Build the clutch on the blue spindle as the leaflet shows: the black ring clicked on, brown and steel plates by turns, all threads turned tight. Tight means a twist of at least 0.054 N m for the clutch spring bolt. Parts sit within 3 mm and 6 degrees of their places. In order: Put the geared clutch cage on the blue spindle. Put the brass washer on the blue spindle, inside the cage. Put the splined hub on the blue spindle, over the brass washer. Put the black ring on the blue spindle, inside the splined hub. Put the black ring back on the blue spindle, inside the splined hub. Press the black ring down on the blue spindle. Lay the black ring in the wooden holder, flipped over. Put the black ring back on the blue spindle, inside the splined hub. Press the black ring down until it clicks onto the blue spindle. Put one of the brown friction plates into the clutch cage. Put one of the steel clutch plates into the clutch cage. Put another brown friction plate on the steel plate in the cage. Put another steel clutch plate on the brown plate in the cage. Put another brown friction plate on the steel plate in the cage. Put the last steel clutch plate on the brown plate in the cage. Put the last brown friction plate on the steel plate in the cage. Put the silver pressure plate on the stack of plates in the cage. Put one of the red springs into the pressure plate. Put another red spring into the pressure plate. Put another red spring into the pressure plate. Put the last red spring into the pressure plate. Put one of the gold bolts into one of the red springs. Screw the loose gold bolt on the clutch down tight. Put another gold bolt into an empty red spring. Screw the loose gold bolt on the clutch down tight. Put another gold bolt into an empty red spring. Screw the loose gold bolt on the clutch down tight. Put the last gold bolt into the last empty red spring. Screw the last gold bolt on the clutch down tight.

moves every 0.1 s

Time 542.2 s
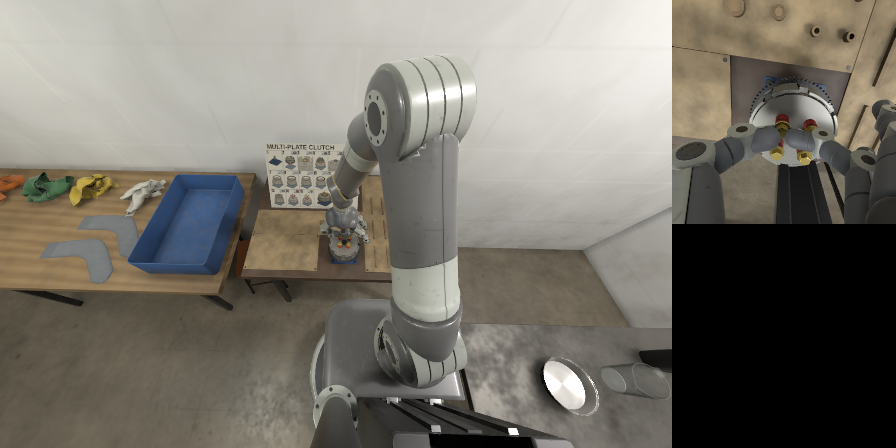C556 R509689364500600500600500496005t500484658i530601673m500511660r470600674e526536316

R500500499500553500500
R500500499500551499500e485501494
R500500499500547499500
R500500499500538500500
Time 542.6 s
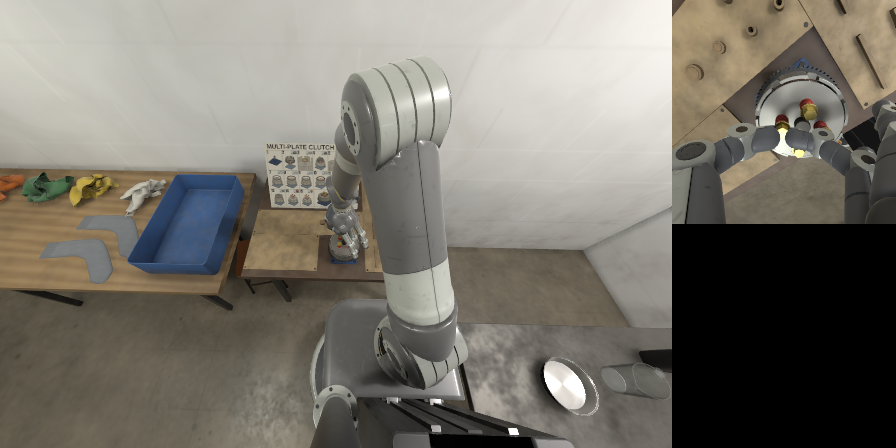C556 R509689364500600500567500426005t500484658i530601673m500511660r470600674e520536313

R500500500500529500500
R501500500500516500500
R501499500500505500500
hold
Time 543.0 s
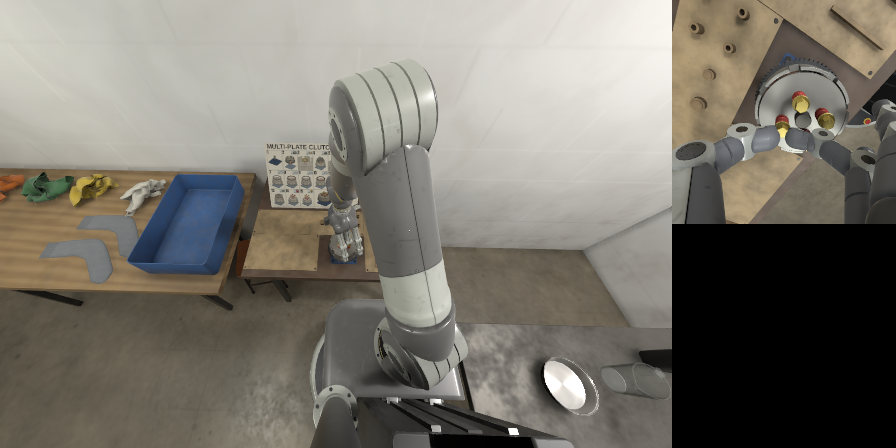C556 R509689364500600500544500410005t500484658i530601673m500511660r470600674e517536312

hold
Rt500502499m500497499
R500499500500499500500t500501500m500499500
R501498500500493500500t500499500m500501500
R501497500500484500500t500497500m500503500
